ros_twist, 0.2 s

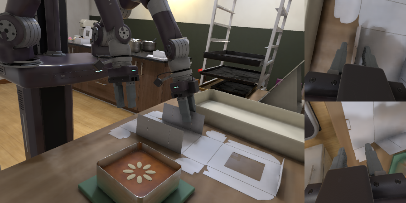R 402 -29 68, 27 -7 -96, 96 0 28, 41. L 584 83 49, 36 0 -93, 0 -100 0, 34. Base. Camera 826 -515 312, -52 79 -33, 81 58 9

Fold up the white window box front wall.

right_twist: {linear: {x: 0.002, y: -0.002, z: 0.002}, angular: {x: 0.00, y: 0.00, z: 0.00}}
right_gripper: {position: 0.040}
left_twist: {linear: {x: 0.015, y: 0.001, z: -0.041}, angular: {x: 0.00, y: 0.00, z: 0.00}}
left_gripper: {position: 0.034}
cmd_vel: {linear: {x: 0.000, y: 0.000}, angular: {z: 0.00}}
